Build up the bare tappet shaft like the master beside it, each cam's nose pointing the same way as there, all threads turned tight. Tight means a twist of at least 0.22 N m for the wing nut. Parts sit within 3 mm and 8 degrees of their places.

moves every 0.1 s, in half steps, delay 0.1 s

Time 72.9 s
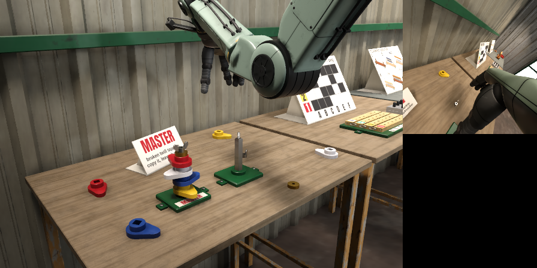C518 R509542494500600502562498579115t519487648i527625649m505626650r484626645e534520398

hold
Rm500498500
Ri497500500m500477498r500488501
Ri495500500m501448482r500451492
Ri493500499m502437455r502431465
Rm502456451r503443438
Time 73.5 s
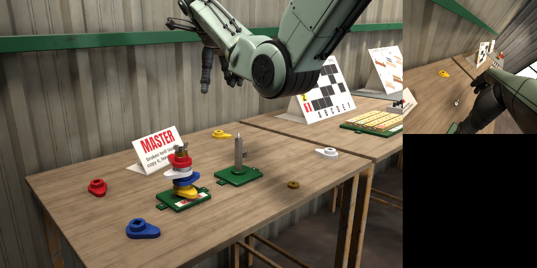C518 R509542494500600502562498579104t519487648i524625649m505597645r484605646e534520398

Rm502482466r504475447
Rm501496487
Rm500498492r500500492
Ri500501500m500500495
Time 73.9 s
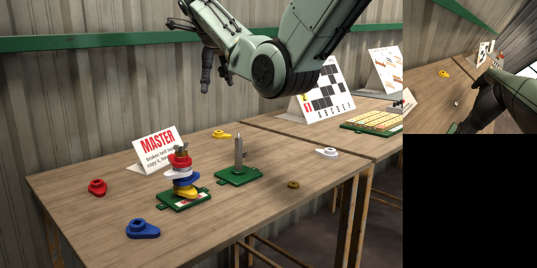C518 R509542494500600502562498579081t520487647i520621650m508553595r487549582e534520398

R508502499502494504500t500503501i500497500m500500496
R518504498505486508500t500507501i500493500
R535508492508476513500t500510501i500491500
R555510486510466521500t500510500i500491500
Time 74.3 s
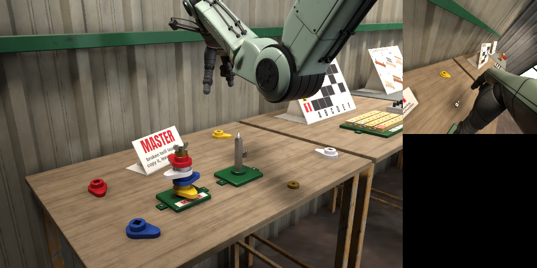C518 R511542494497600504557499582075t520490648i520616650m508553590r487549580e537522396

R564512479511460525500t500510500i500491500
R566512477511460527500t500510500i500490500
R562512477509460527500t500511500i500489500
R560512477505462526500t500511500i500489500
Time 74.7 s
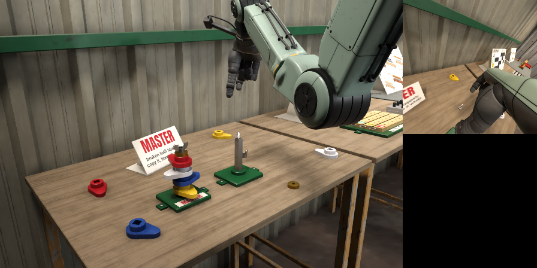C518 R523545490478597508532500595055t520504649i520604650m508553590r487549580e553531384

R558512477503464524500t500511500i500489500
R560514479503464526500t500510500i500495500
R560514477501464526500t500501500i500498500
R556512476499466524500i500499500
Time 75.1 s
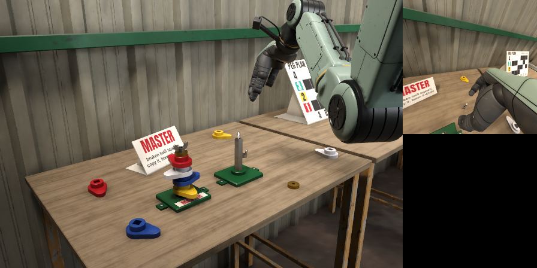C518 R535547485458591502503500600035t520518649i520591650m508552589r487549580e564535376

R542508479498474518500t500501500i500498500
R527506485497482510500t500505500
R511502493
R502500498498498502500t500509499i500491499m500500499r500500499
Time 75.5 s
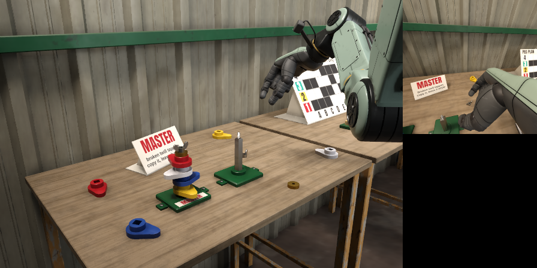C518 R544549480447584491482499598033t520519649i520590650m508552589r487549580e570534377

Rt499500500i499500500m500500501r500500499
Rt499500500m500500501r499500500
Rt500498500r500500501
Ri500501500
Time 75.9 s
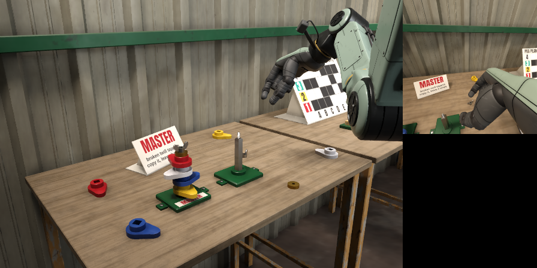C518 R544549480446584490481500598029t519523649i519588650m508552590r487549579e570534377

hold
hold
B503500500
B512500500
B526500500
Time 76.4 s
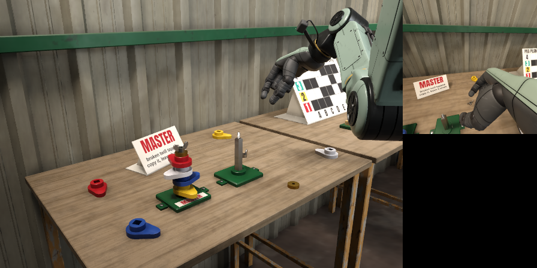C518 R544548481446584490481499598029t519522648i520589650m508552590r487549580e569534379

B537500500
B541500500
B537500500
B527500499
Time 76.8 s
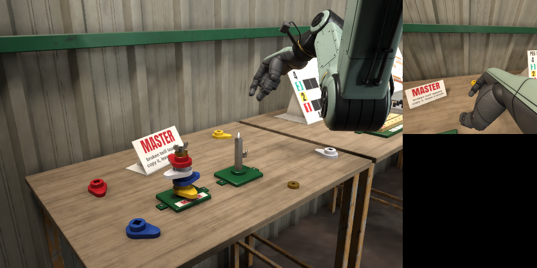C518 R536549496446584490482500598029t519522648i520589650m508552590r487549580e564534391

B512500499
hold
hold
hold
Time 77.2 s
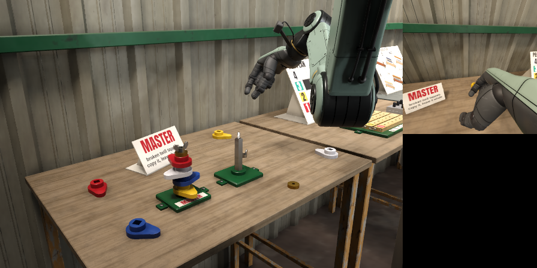C518 R535549499446584490482500598029t519522648i520589650m508552590r487549580e561534397

hold
R494494519500504500500
R490484533500512500500
R488492554500522502500
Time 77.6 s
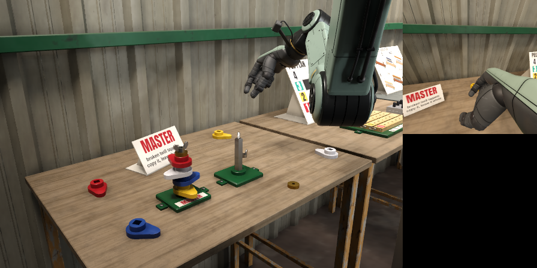C518 R534548502446584491484500599029t519522648i520589650m508552590r487549580e561534398

R486510574500532504500
R484526588502542504500
R480534595502546502500
R480540595502546502500
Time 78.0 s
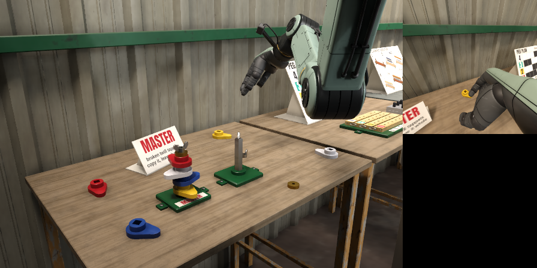C518 R531551520443582506510500599029t519522648i520589650m508552590r487549580e558532403

R482540595504546502500
R480544593504546502500
R476544591506546501500
R473540583506540499500
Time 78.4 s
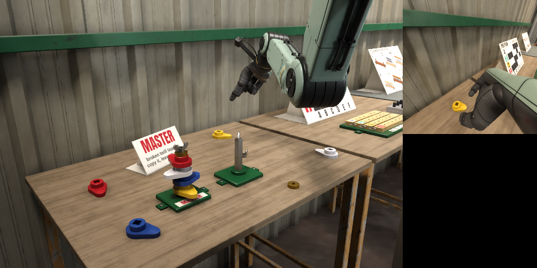C518 R526560542447581525543500590029t519522648i520589650m508552590r487549580e553528412

R472534574504532500500
R476522555504522500500
R480512536502514500500
R488504515
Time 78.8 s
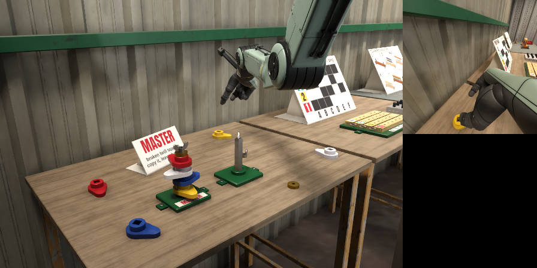C518 R521566557453580537560499580029t519522648i520589650m508552590r487549580e546521423

R496500504
hold
hold
hold
R500508500e500510498
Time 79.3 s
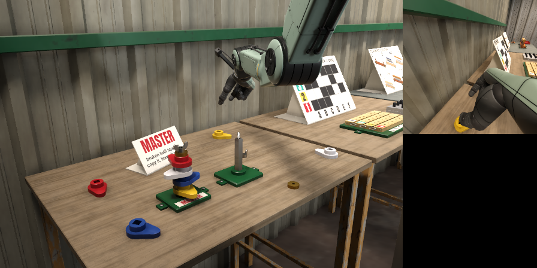C518 R520567558453580538562498579029t519522648i520589650m508552590r487549580e545519426

R500522498e500524498
R500538498e500536498
R500548500e498540500
R500550502e498540500
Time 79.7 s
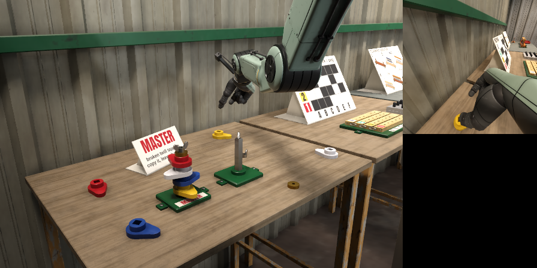C518 R520572558454580538562498579029t519522648i520589650m508552590r487549580e545524425

R500544502e498540500
R500538500e500542498
R500540498e500542498
R500542498e500540498
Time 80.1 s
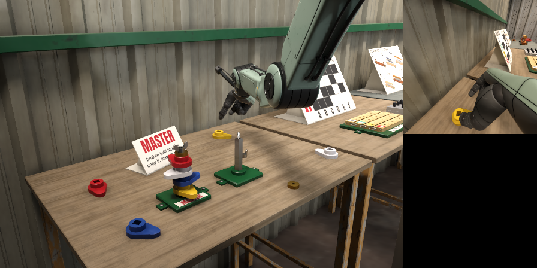C518 R520583558453580538562498579029t519522648i520589650m508552590r487549580e545535426

R500540500e500538500
R500536502e500538500
R500528500e500540498
R500514500e500530498
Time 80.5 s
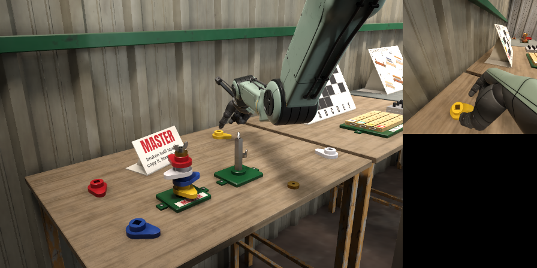C518 R520591558454580538562498579029t519522648i520589650m508552590r487549580e545542426

hold
hold
hold
hold
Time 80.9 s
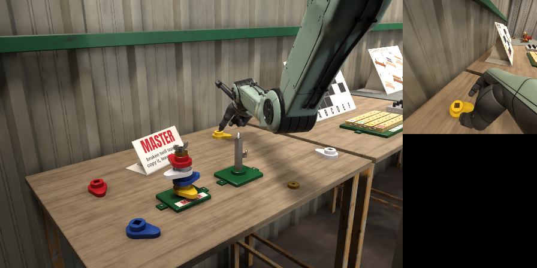C518 R520593558454580538562498579029t519522648i520589650m508552590r487549580e545546426

R489508509
R478514519502502500500
R472522523
R470532523t500502500i500498500
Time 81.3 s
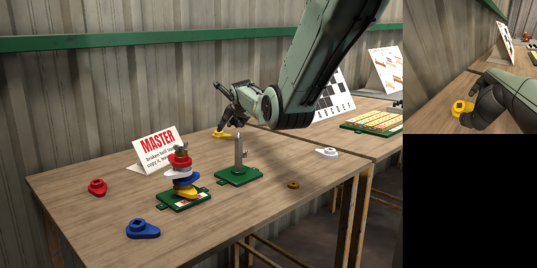C518 R518594560454580539562498578029t519522648i520589650m508552590r487549580e543544428

R478528519i500497500m500500499r500500499
R489522509t501508499i501492499m500500497r500500498
R496512502t500500501i500499500m500501500r500500499
R498502500t499500500m500500501r500500501
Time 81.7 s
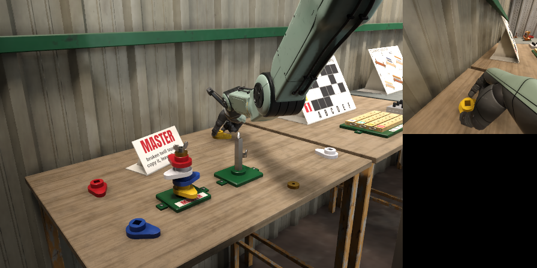C518 R513601564454580539562498578024t520525648i520586650m508552589r487549579e540538434

Rt499498500r500500501
Rt500502500i500498500
Rt500505500i500495500
Ri500495500
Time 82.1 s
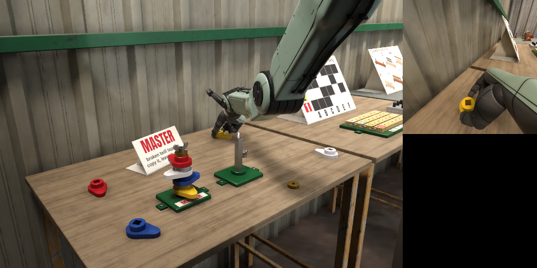C518 R513601564454580539562498578025t519526648i520586650m508552589r487549580e540537435

Rt500505500i500495500
Rt500504500i500499500
Rt500504500
Rt500503499i501494499
Rt500509498i502487497m500500497r500500497
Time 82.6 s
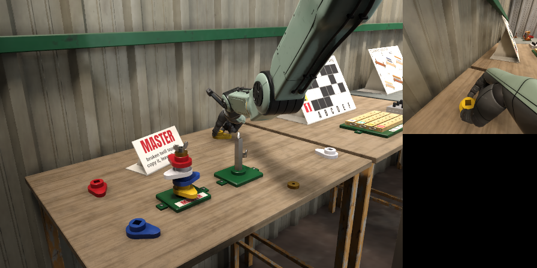C518 R513601564454580539562498578018t520531649i520583650m508552589r487549580e540537435

Rt501515496i503481495m500500496r500500496
Rt501517496i503481495m500500496
Rt500511497i501487497m500500496r500500497
Rt499506499i500491498m500500496r500500497
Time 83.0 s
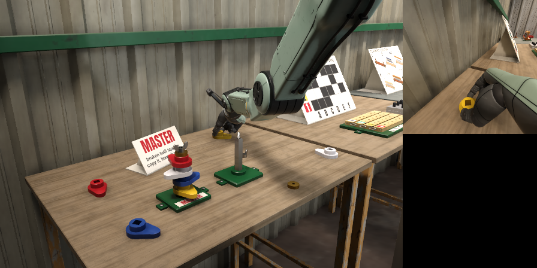C518 R513601564454580539562498578016t521532648i521581650m508552585r487549576e540537435

Rm500500496r500500497
Rm500500496r500500497
Rm500500496r500501497
R502500498
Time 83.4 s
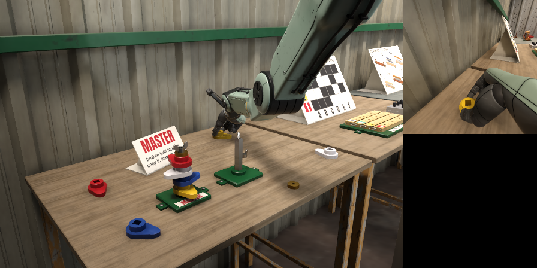C518 R513601564454580539562498578017t520531649i520581650m508553580r487549572e540537435

R505486489m500501497r500501497
R509470477500504500500
R512462464502506500500
R511460454502506500500t501509498i501490498m500501499r499502499
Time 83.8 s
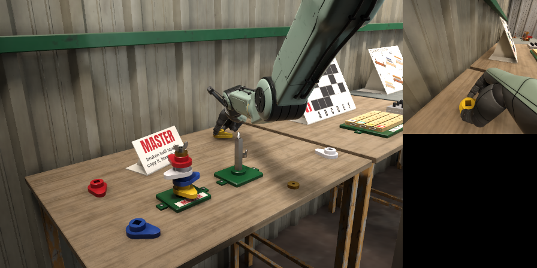C518 R514598562454580540563498577017t519531649i520581650m508553576r487550569e541541430

R510458449500506500500t501511497i502488497
R509458441500508500500t501513497i502487497
R511458432500510500500t501515496i502485496
R509454422500512500500t502517496i503482495
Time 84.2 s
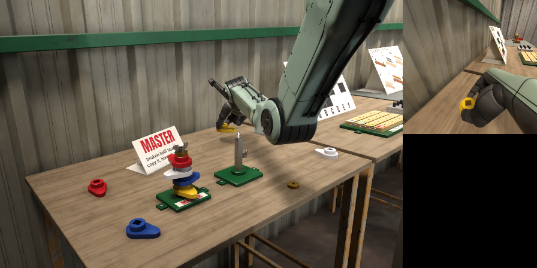C518 R517589550457580543568497574017t519531648i520581650m508554575r486552568e543551417

R508452413500514500500
R508452407500516500500
R507452403498516500500
R509454398498516500500
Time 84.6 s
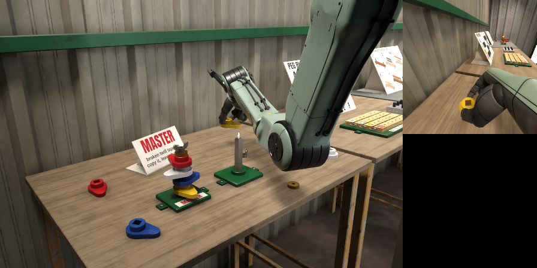C518 R519578531462579548575497566017t520532648i521581650m508554575r486552568e544558402

R509458396500516500500
R507460397500516500500
R506462395498518500500
R506466395498518500500
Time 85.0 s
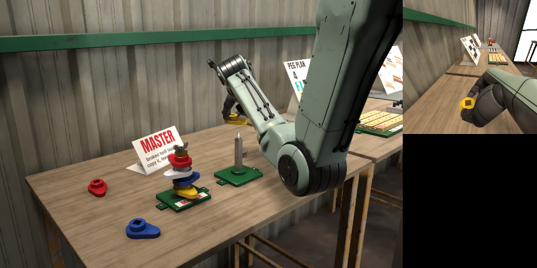C518 R521569508468579552583497556017t520532648i521581650m508554575r486552568e546563386

R506468395498516500500
R506472393498516500500
R506478391498518500500
R506488393500518500500
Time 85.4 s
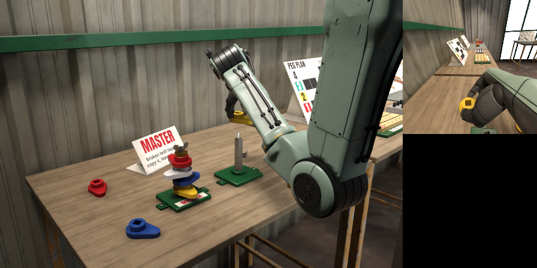C518 R523562484475579556590497544017t520532648i521581650m508554575r486552568e550565374

R507500403500514500500
R507510419498510500500
R506518445498508500500
R505520469
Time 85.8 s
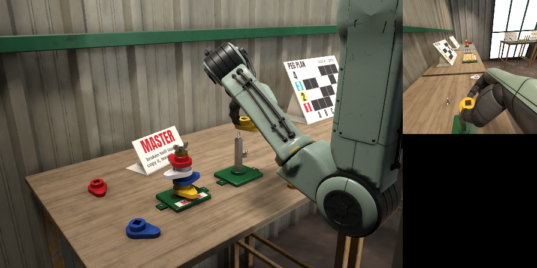C518 R525561463481579559594497534017t520532648i521581650m508554575r486552568e557566363

R503512488
hold
R500500500
hold
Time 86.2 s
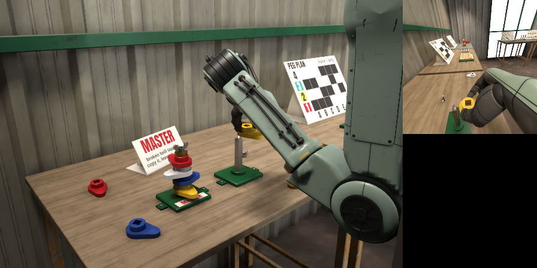C518 R526564459482579559595497532017t520532648i521581650m508554575r486552568e561565360

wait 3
R492498517498500498500
R486498536
R481500548496500498500
R481502550
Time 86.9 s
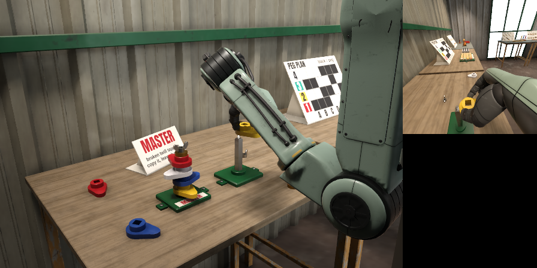C518 R525564463483580558595497532017t520532648i521581650m508554575r486552568e557566363

R488510534
R495518513
R500522502500500500500
R500522500
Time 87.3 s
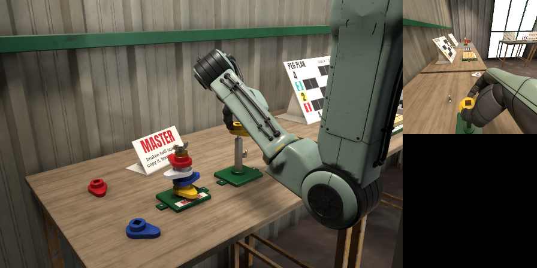C518 R522567470483581556595497532017t520532648i521581650m508554575r486552568e553566368

R500524500
R500522500
R500512498
R500504498
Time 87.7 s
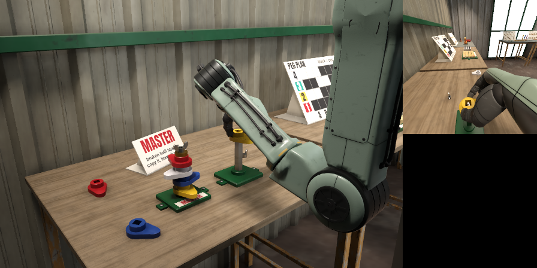C518 R522571471484581556595497532017t520532648i521581650m508554575r486552568e554566366

hold
hold
R498518498
R500538498
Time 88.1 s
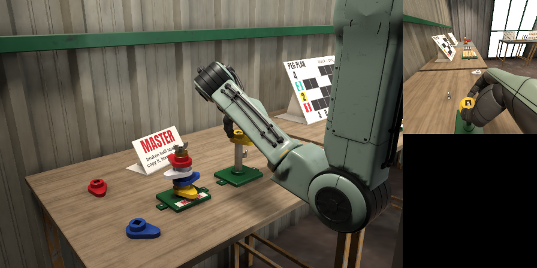C518 R522572470484581556595497532017t521532648i521582650m508554575r486552568e554566366

R500554498
R500560498
R500562498
R500562498
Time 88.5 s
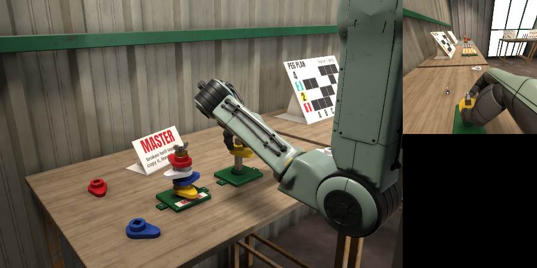C518 R522583470484581556595497532017t521532648i521582650m508554575r486552568e557566363

R500550498
R500534498
R500518498
hold
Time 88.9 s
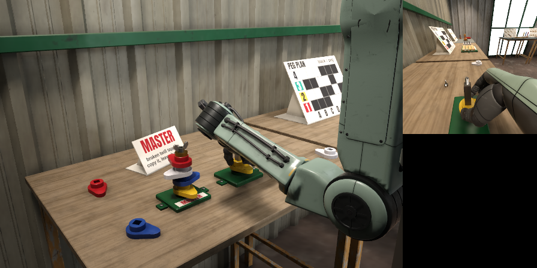C518 R522594470484581556595497532017t521532648i521582650m508554575r486552568e559566361

hold
hold
Rt500508498i501490498
R498500500498500498500t499500500i499500500
R498500500496500498500t500499500i500501500
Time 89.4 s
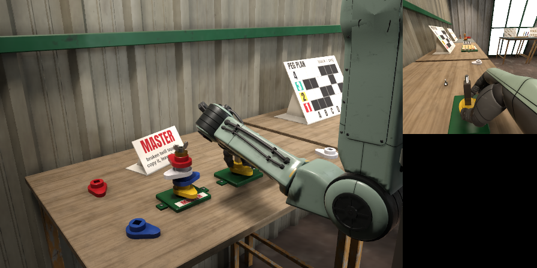C518 R522595470484581556595497532017t521532648i521582650m508554575r486552568e559566361

hold
R500500500498500500500t500499500i501500500
R500498500498500498500t500499500i500501500
R500494500496500498500t500494500i500505500m500500501r500500501
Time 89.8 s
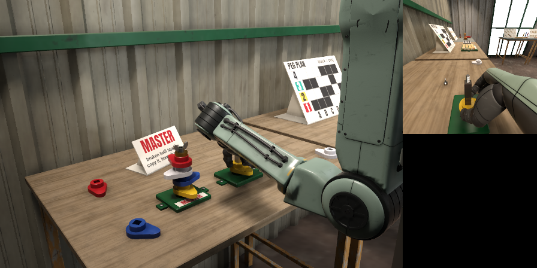C518 R522595470484582554595497532019t521531648i521584651m508554575r486552568e558566362

R500488498t499491500i499507499m500499506r500498505
R499478490t499494500i499505499m500499507r501497508
R497466476t499497500i499501500m500500507r501497508
R493448458500498500500m500500507r500499506
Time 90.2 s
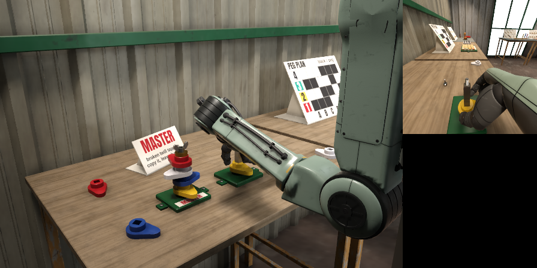C518 R522591469485583553595497532030t520523649i520590650m508553582r486549574e558566362

R488436443500494500500m500499506
R476432432498488500500m500500503r500500502
R466436425498480500500m500500502
R451448423500474500500
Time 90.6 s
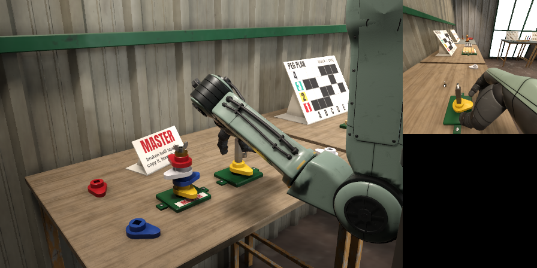C518 R517577455481583552592497538030t520523649i519590650m508553588r486548579e562565360

R441464422498470500500
R433482421498464500500
R427498424498462500500
R423514426498464500500
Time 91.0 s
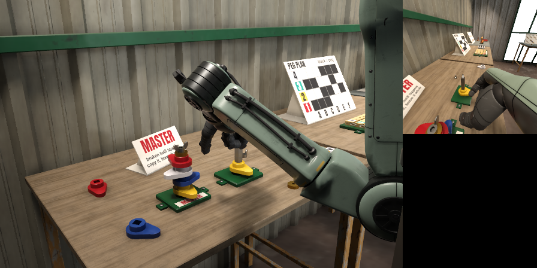C518 R504570437470584546580496559029t520523649i519590650m508553589r487548579e568565359

R422526428498464500500
R424536430496466502500
R430544429496470502500
R434548427498474500500
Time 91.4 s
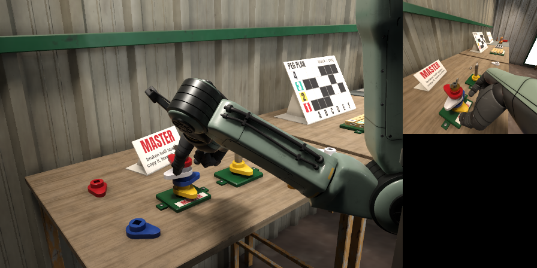C518 R487576421460584536563497577029t520523649i519590650m508553589r487548579e572564363

R437552426498478500500
R444552430496484502500
R455550437496490502500
R468538449498494500500
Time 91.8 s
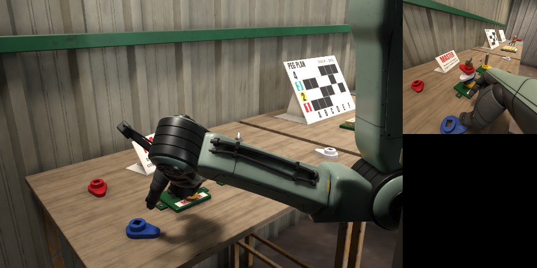C518 R473587405455584531552497585029t520523649i519590650m508553589r487548579e570565367

R480526464498496500500
R490514481
hold
hold
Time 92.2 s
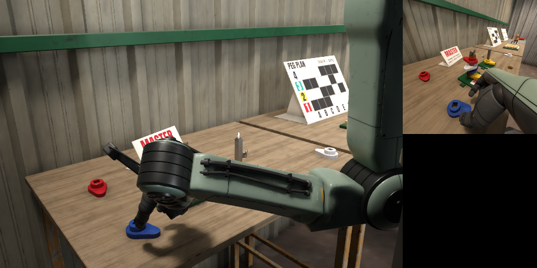C518 R470592398454584529551498586029t520523649i519590650m508553589r487548579e566565368

hold
hold
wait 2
R487506509
R474514519
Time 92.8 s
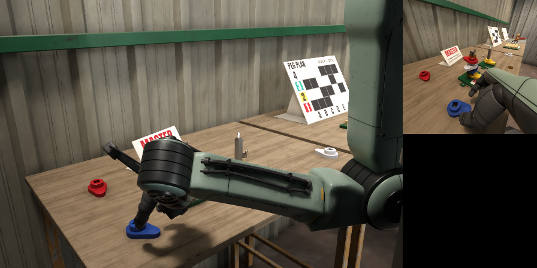C518 R470592398454584529551498586029t520523649i519590650m508553589r487548579e566565368

R466526524
R464532522t500502500i500497500
R472530517i500496499
R483524510t500508499i501491498m500500498r500500498
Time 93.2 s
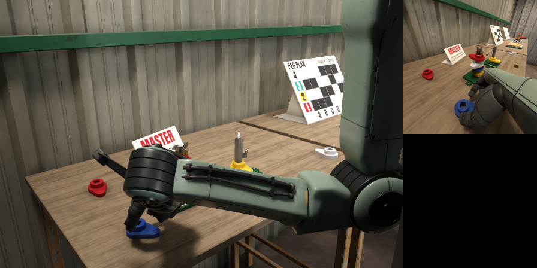C518 R462598403454584529550498586028t520523649i520588650m508553589r487548579e560566366

R494514505t499500500i500499500m500500501r500500501
Rt500504500i500496500m499500500r500500499
Rt500498501i500504501m500500502r500500501
Rt500500501i500500501m500500501
